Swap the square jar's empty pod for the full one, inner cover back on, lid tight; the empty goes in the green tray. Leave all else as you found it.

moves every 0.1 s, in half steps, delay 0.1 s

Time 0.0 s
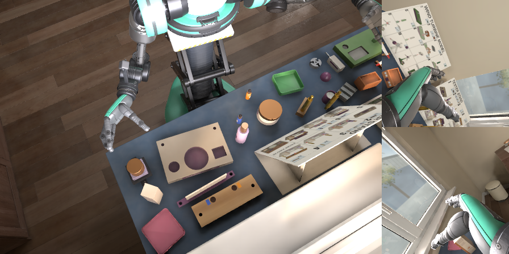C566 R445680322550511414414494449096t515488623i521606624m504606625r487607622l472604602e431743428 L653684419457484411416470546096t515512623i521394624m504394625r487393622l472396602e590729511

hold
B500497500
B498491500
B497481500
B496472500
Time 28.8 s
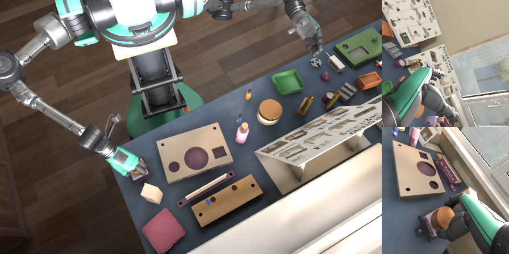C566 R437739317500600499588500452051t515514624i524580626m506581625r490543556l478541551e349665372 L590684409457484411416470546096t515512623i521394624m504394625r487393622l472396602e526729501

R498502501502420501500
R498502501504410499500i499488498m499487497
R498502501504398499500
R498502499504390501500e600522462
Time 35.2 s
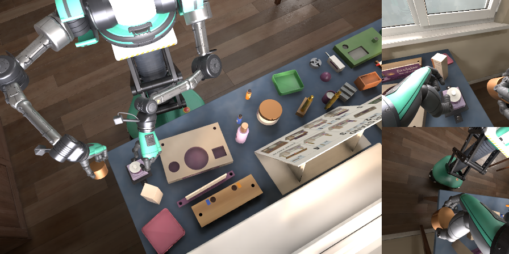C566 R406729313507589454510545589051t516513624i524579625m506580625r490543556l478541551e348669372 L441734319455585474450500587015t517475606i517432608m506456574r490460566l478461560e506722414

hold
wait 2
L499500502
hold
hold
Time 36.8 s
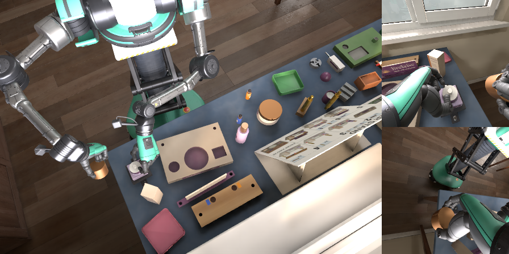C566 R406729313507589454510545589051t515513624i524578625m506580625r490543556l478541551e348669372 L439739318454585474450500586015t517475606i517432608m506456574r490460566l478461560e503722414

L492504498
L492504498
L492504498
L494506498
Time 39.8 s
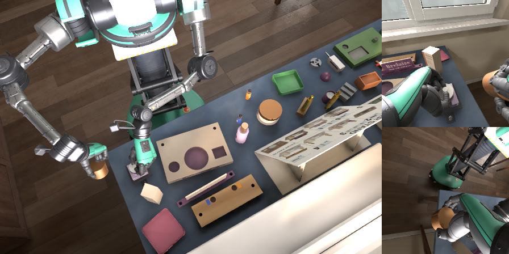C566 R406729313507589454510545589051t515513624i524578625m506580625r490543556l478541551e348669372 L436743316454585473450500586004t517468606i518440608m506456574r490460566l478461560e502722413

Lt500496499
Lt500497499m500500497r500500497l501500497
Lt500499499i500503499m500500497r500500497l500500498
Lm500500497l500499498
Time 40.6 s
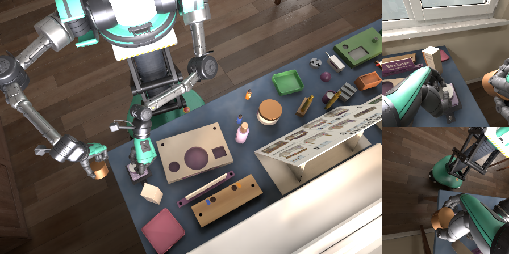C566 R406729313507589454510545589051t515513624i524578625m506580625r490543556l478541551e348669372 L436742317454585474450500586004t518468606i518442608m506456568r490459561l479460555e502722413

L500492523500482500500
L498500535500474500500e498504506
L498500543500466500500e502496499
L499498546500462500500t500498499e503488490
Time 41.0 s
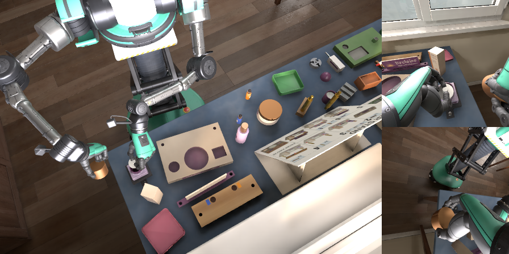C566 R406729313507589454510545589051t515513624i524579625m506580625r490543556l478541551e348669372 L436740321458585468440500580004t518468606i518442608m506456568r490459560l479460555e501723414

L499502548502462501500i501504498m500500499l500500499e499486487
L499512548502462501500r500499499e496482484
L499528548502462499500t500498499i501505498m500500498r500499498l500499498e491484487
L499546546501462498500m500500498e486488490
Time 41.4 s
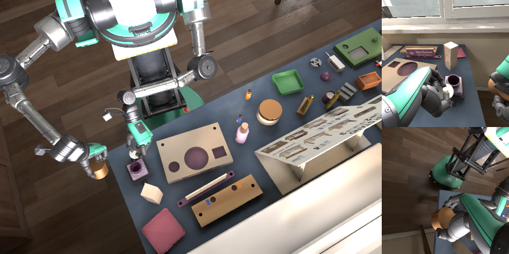C566 R406729313507589454510545589051t515513624i524579625m506580625r490543556l478541551e348669372 L436740330468585458420500560003t518467606i518442608m506456567r490459560l478460554e501720412

L498560543502464501500r500499498e483494493
L498558535502472501500m500500498e485496494
L499546525502480499500e487494494
L501530513502488499500e493492494
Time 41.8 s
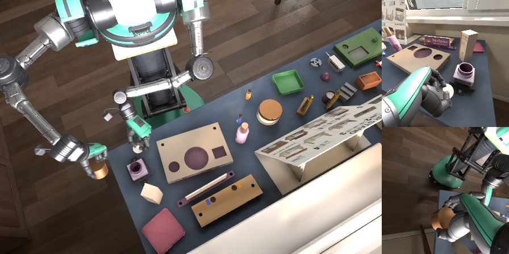C566 R406729313507589454510545589051t515513624i524579625m506580625r490543556l478541551e348669372 L436750338478585451408500540003t518467606i518442608m506456566r490458558l478459553e498719410

L501516504e500492494
L500512500500500500500t499499499i500503498m500500501r500500501e503496497
L500508500i500502499
Lt500500499i500501500r500501500
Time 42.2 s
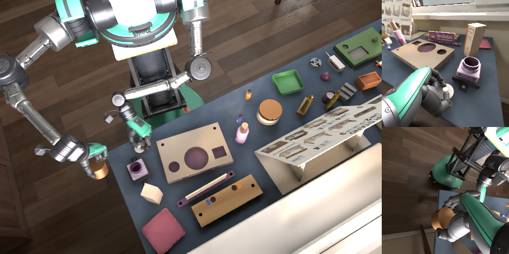C566 R406729313507589454510545589051t515513624i524579625m506580625r490543556l478541551e348669372 L436756340482585450406500534003t518467606i518442608m506456564r490457558l478459553e497717409

L501502502t500501500i500499500m500500499r500500499
Lm500500499
L500502500t500502500i500498500
Lt501503501i500497500
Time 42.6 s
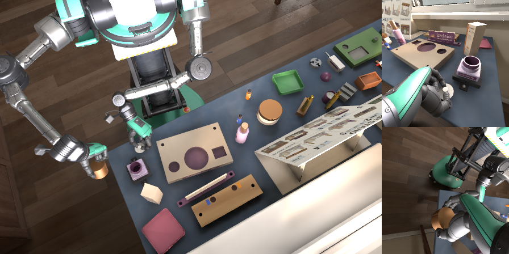C566 R406728313507588454510545589051t515513624i524579625m506580625r490543556l478541551e348669372 L436757340482585450406500534005t518468606i518441608m506456564r490458558l478459553e497718409

Lt500506501i499492500m500500502r500500501l500500501
Lt499508500i498490500m500501505r500500503
Lt498508500i498490500m500500506r500500504l501503503
Lt498507500i499493500m500500506r499500504l501502504
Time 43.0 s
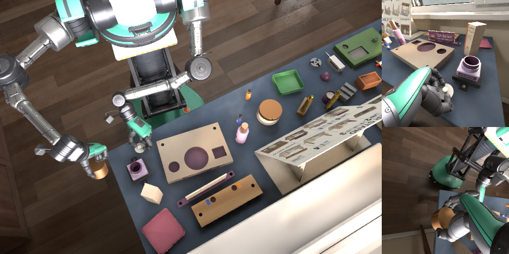C566 R406729313507589454510545589051t515513624i524579625m506580625r490543556l478541551e348669372 L436757340482585450406500534015t518475606i517433607m506457568r490458560l478459554e497718409

Lm500500505r499500502
Lt500501500i500499500m500500504r500502504l500500504
Lt500496500i500503500m500500501r500502502l500500502
Lt500494499i501505499m500500497r500501499l500499498
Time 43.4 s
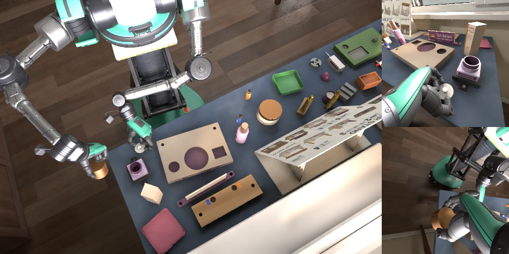C566 R406729313507589454510545589051t515513624i524579625m506580625r490543556l478541551e348669372 L436757340482585450406500534021t517479606i517428607m506457574r490459564l479461558e497718409

Lr500500497l501500497
L500498500m500500497l501499497
L500486500i500501500m500500497r500500497l501499498
L501470498500502500500m500500497l500500498
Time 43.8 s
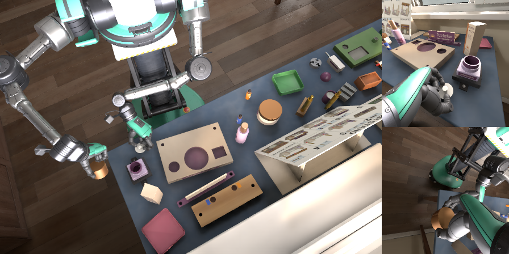C566 R406729313507589454510545589051t515513624i524579625m506580625r490543556l478541551e348669372 L436757340482585450406500534013t517473605i518433606m506457570r490459562l479460556e497718409

L501450488500512500500t500499500i500502500m500500497r500500497l500500498e521464479
L503436476500522500500t500501501i499498501m500500506r500500506l500501505e533450472
L502454480500518500500e526464482
hold
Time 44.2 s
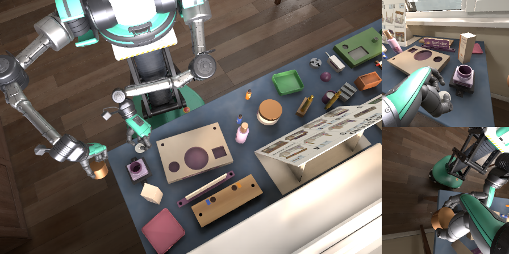C566 R406728313507588454510545589051t515513624i524579625m506580625r490543556l478541551e348669372 L436747338478585452409500541012t517473605i518434606m506457569r490460560l479461555e501711406

L498498499i500500501
L499500502i500500501
hold
L501490496500504500500
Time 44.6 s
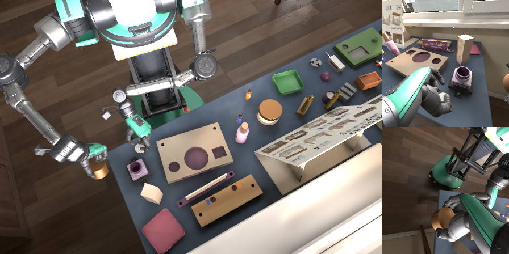C566 R406729313507589454510545589051t515513624i524579625m506580625r490543556l478541551e348669372 L436746337477585453410500544015t517474606i517432608m506457574r490459566l479461560e502710405

L502466480500518500500
L502448463500530500500
Rt500521497 L504458457500536500500
L504476457500538500500
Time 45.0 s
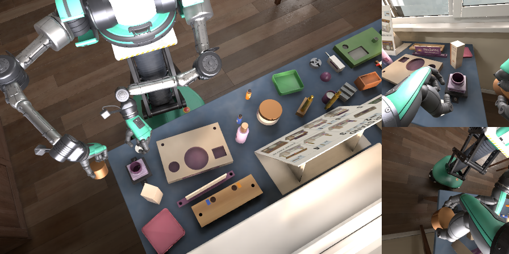C566 R406729313507589454510545589051t515513624i524579625m506580625r490543556l478541551e348669372 L436740333472585456416500554015t517474606i517432608m506457574r490459566l479461560e506707404

L504488457498538499500e537478500
L504496457498538501500
L503498459499536502500
L504500464500532500500
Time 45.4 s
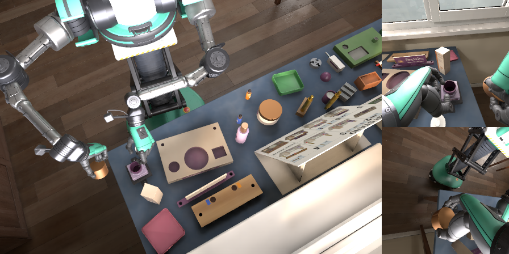C566 R406728313507588454510545589051t514513624i524578625m506580625r490543556l478541551e348668372 L437737323460585467436500577015t517474606i517432608m506457574r490459566l479461560e512703404

L501498473498526499500
L501498482498516499500
L500500492499508502500
hold
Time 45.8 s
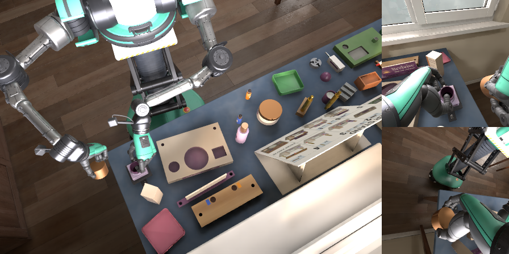C566 R406729313507589454510545589051t514513624i524578625m506580625r490543556l478541551e348669372 L437736318455585473449500586015t517474606i517432608m506457574r490459566l479461560e515701404

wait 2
Rt502521497
Lt501503505i499495507
Lt502511515i498482516
Lt500528517i498470515
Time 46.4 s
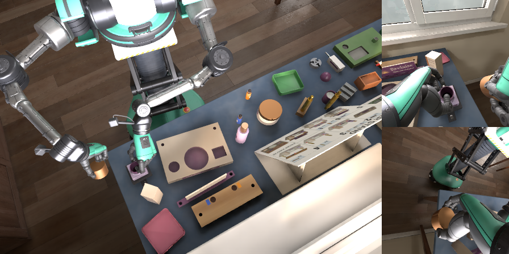C566 R406729313507589454510545589051t514513624i524578625m506580625r490543556l478541551e348669372 L437737318454585473450500587015t517474606i517432608m506457574r490459566l479461560e515701404

Lt496531511i499471507
Lt498524503
Lt500512499
Lt500505499i501498499
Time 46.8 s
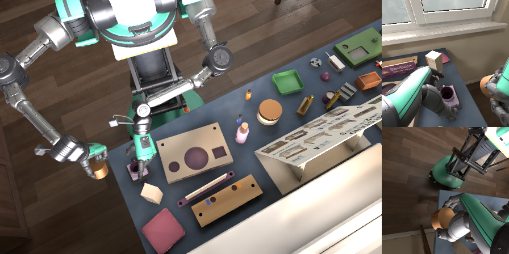C566 R406729313507589454510545589051t515513624i524578625m506580625r490543556l478541551e348669372 L437737318454585473450500587065t515506624i515397624m506457574r490459566l479461560e515701404

hold
Lt499502500i500499500
hold
hold
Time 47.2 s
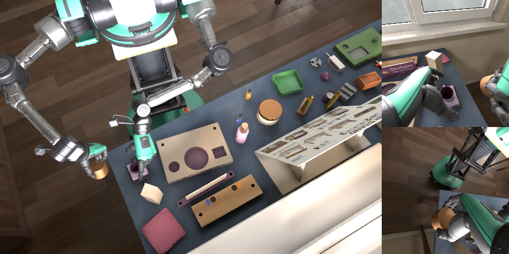C566 R406729313507589454510545589051t515513624i524578625m506580625r490543556l478541551e348669372 L437737318454585473450500587071t515511623i515394623m506457574r490459566l479461560e515701404

L502500501t500498501
L504510499t500489502i500506502
L505522497t500484501i500511501
L505526497t500487500i500512501
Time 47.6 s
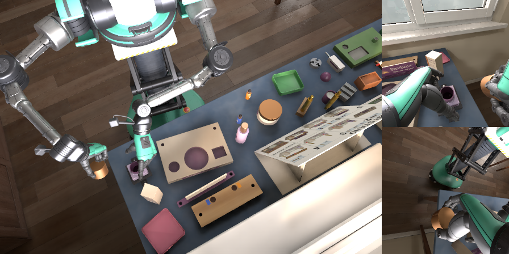C566 R406729313507589454510545589051t515513624i524578625m506580625r490543556l478541551e348668372 L437737318454585474450500587069t515510624i515396624m506457574r490459566l479461560e515702404

L502522499t500493500i500511500
L502514501i500511500
L499504502t500498498i500505500e501496498
Lt500493499i500505500
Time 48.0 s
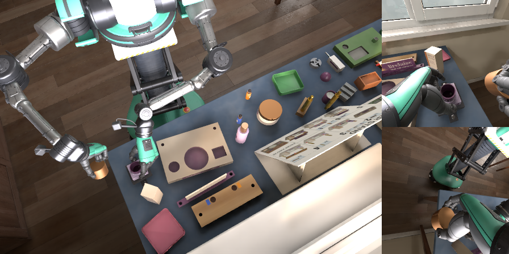C566 R406729313507589454510545589051t515513624i524578625m506580625r490543556l478541551e348669372 L438742317454585474450500587048t515496625i515410625m506457574r490459566l479461560e515704405

Lt500495500i500506500
Lt500491500i500512500
Lt500489500i500512500
Lt500489500i500511500
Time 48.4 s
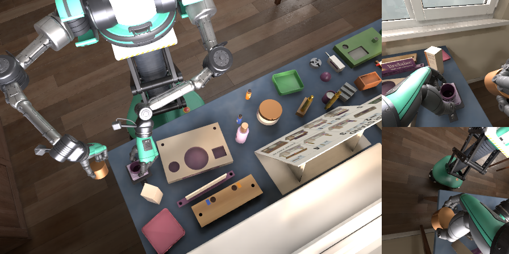C566 R406729313507589454510545589051t515513624i524578625m506580625r490543556l478541551e348668372 L438742317454585473450500587036t515490624i515420626m506457574r490459566l479461560e515703405

Lt500491500i500501500
Lt500501500i500503499
Lt500495499i501510498m500500498r500500498l500500499
Lt501489497i502518496m500500497r500500497l501500497
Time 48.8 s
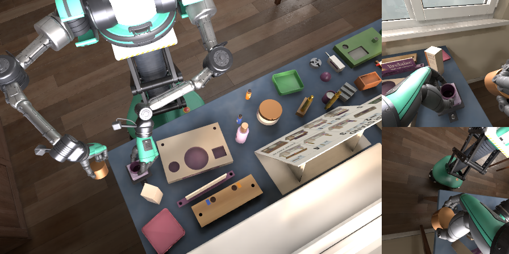C566 R406729313507589454510545589051t515513624i524578625m506580625r490543556l478541551e348668372 L438742317454585473450500587025t515481625i515425626m506457574r490459566l479461560e515703405

Lt501485497i502518496m500500497
Lt501483497i502519496m500500497r500500497l501499497
Lm500500497r500500497l501500497
Lm500500497
Lm500500497r500500497l500500498
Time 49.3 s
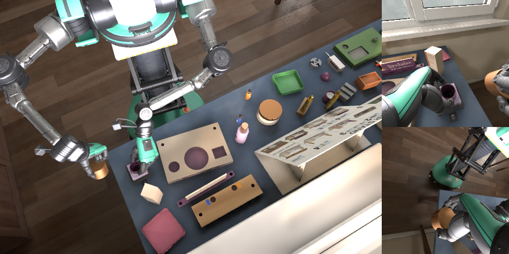C566 R406729313507589454510545589051t515513624i524578625m506580625r490543556l478541551e348668372 L438742317454585473450500587024t515481624i515428625m507456570r490459562l479460556e515703405

L499496502
L499476502m500500497r500499497l500500498
L499452502
L501432502m500500497r500499498l500499498
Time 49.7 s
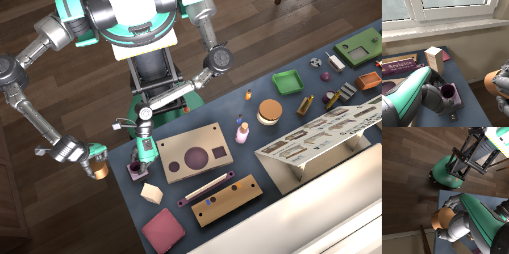C566 R406729313507589454510545589051t515513624i524578625m506580625r490543556l478541551e348669372 L438742317454585473450500587024t515481624i515428625m507456567r490460559l479460554e516702405

L509426505500498500500e513466491
L536434512501496498500
L565442519501494498500m500499499r499499499l500499499
L588450527502494501500
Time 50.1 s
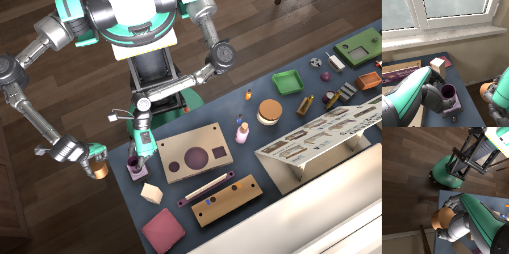C566 R406729313507589454510545589051t515513624i524578625m506580625r490543556l478541551e348669372 L441726319455585473449500586024t515481624i514429625m507456564r490458557l479460551e519696404

L599454533502492501500e576484539
L601458533500492500500e577482543
Rt503521497i498491499 L599458533500492500500e572482548
L601460533501492498500e567482550
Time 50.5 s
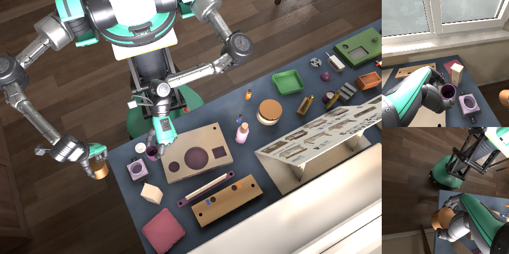C566 R406728313507588454510545589051t515513624i524578625m506580625r490543556l478541551e348668372 L460716325456585470444500583024t515481624i514429625m507455563r490458556l478459551e534693411

L601458533502492499500e565480556
L602464536502492501500e561482561
L602466538500490500500e558482567
L602470542501488498500e553482569
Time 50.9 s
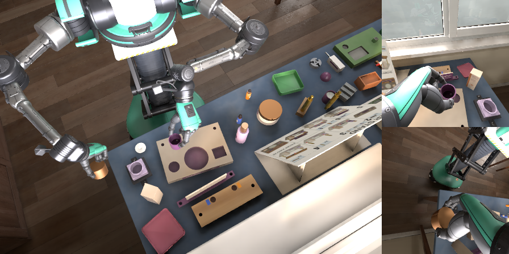C566 R406729313507589454510545589051t516513624i523579625m506580625r490543556l478541551e348669372 L478709331458585468440500580024t515481624i514429625m507455563r490458556l478459551e548690423

Rt500521496i499490499 L602474544502486499500e547482574
L601480548502486499500e544482579
L600484550502484501500e540480584
L597490553502482501500
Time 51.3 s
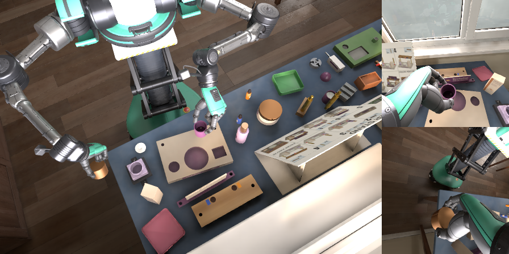C566 R406728313507588454510545589051t516513624i524579625m506580625r490543556l478541551e348668372 L503702341462585464432500573024t515481624i514429625m507455563r490458556l478459551e558686439

L597492555501482498500
L596498557501482498500
L593502560502480499500
Rt500520497i499491499 L590508562502478501500
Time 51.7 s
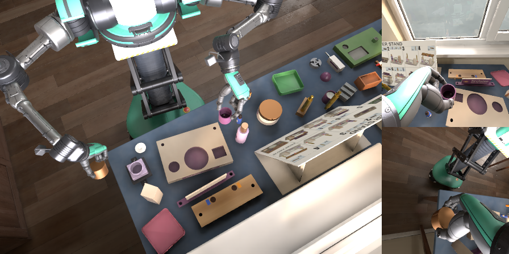C566 R406729313507589454510545589051t516513624i524579625m506580625r490543556l478541551e348669372 L524701352467585460423500563024t515481624i514429625m507455563r490458556l478459551e565682458

L590512562502478501500
L590518563502478499500
L587522567502478499500
L583526568502476499500
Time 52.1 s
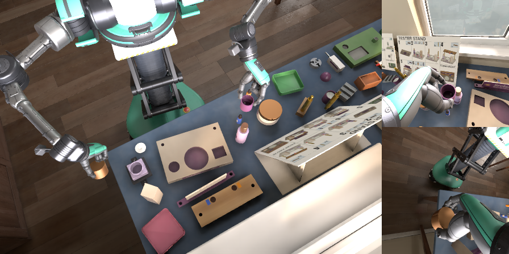C566 R406729313507589454510545589051t515513624i524579625m506580625r490543556l478541551e348669372 L543704366474586456413499550024t515481624i514429625m507455563r490458556l478459551e565675479

L580530569502476499500
L578538568502474501500e472464569
L576540568500474500500e470470560
L574542569501474498500e470474554
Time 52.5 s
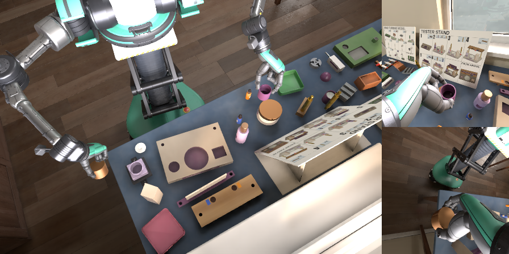C566 R406728313507589454510545589051t515513624i524579625m506580625r490543556l478541551e348669372 L561710380482587453406499534024t515481624i514429625m507455563r490458556l478459551e559666496

L574544569502474499500
L574546569502474501500
L576544570502472501500
L575544572502472499500
